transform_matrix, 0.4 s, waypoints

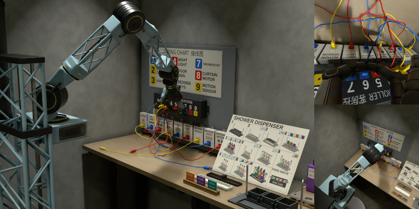R 804 -78 224, 42 22 -88, -8 98 21, 0, tips 0 -13 158, 30 121 160, 0 8 160, -30 119 162. Base. Camera -884 -1632 700, 69 70 -18, 71 -70 0
matrix: -0.903 -0.078 0.423 0.804 0.019 0.975 0.221 -0.078 -0.429 0.207 -0.879 0.224; gripper: 0.000; thumb: 0.000 -0.013 0.158; index: 0.030 0.121 0.160; middle: 0.000 0.008 0.160; ring: -0.030 0.119 0.162
base: 0.000 0.000 0.000

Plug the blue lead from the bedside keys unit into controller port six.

matrix: -0.901 -0.066 0.429 0.814 0.027 0.978 0.208 -0.078 -0.433 0.199 -0.879 0.225; thumb: 0.000 -0.007 0.155; index: 0.030 0.119 0.163; middle: 0.000 -0.002 0.155; ring: -0.030 0.115 0.165
